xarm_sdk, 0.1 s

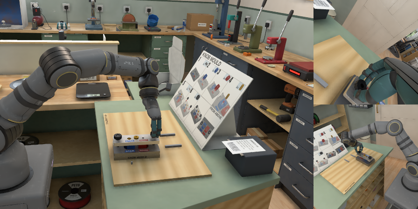R 517 23 942, 1 1 -100, -5 -100 -1, 20, tips 13 21 105, 21 53 105, 5 54 105. Base. Camera 305 -785 1398, 24 89 -39, 97 -23 5
arm.set_servo_cartesian([517.3, 23.2, 942.3, -179.3, -0.7, -3.0])
arm.set_gripper_position(208)
arm.move_thumb(13.3, 21.2, 104.6)
arm.move_index(20.6, 53.3, 105.2)
arm.move_middle(5.4, 53.9, 104.8)
base.move(0.0, 0.0, 0.0)

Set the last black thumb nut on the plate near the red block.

arm.set_servo_cartesian([515.9, 24.0, 940.8, -179.9, 0.1, -12.3])
arm.set_gripper_position(50)
arm.move_thumb(13.8, 24.7, 103.7)
arm.move_index(20.1, 52.2, 104.6)
arm.move_middle(5.4, 52.9, 103.9)
base.move(0.1, 0.0, 0.0)
